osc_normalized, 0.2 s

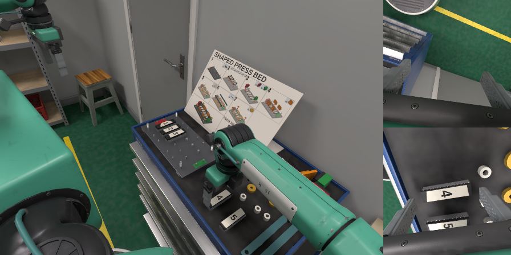R 447 -224 47, -1 0 -100, 98 -19 -1, 98. L 297 379 275, 0 0 -100, 0 100 0, 110. Base. Camera 109 -388 593, 58 50 -64, 69 -73 5

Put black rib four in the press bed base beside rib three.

[-0.004, 0.004, -0.079, 0.000, 0.000, 0.000, -0.79, 0.000, 0.000, 0.000, 0.000, 0.000, 0.000, -1.00, 0.000, 0.000, 0.000]
